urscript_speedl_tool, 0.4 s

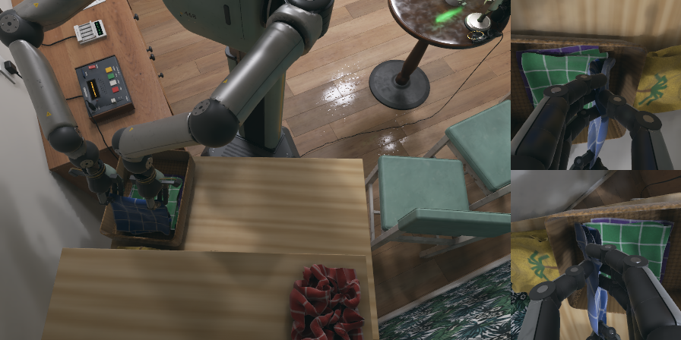R -491 1083 355, -3 98 -18, 12 19 98, 1, tips 0 -11 144, 23 -3 145, 0 8 147, -23 4 145. L -341 1083 339, -2 98 -18, -12 -18 -98, 0, tips 0 12 145, 23 3 145, 0 -6 148, -23 4 145. Base. Camera 2008, -2 93 38, 100 3 0

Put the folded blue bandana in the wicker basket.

speedl(in_tool([0.002, 0.076, 0.035, 0.07, 0.00, 0.00]), a=5) # right
rq_move(255) # right
set_thumb([0.000, 0.000, 0.000]) # right
set_index([0.000, 0.000, 0.000]) # right
set_middle([0.000, 0.000, 0.000]) # right
set_ring([0.000, 0.000, 0.000]) # right
speedl(in_tool([-0.002, -0.076, 0.037, -0.08, 0.00, 0.00]), a=5) # left
rq_move(255) # left
set_thumb([0.000, 0.000, 0.000]) # left
set_index([0.000, 0.000, 0.000]) # left
set_middle([0.000, 0.000, 0.000]) # left
set_ring([0.000, 0.000, 0.000]) # left
set_base([0.000, 0.000, 0.000])
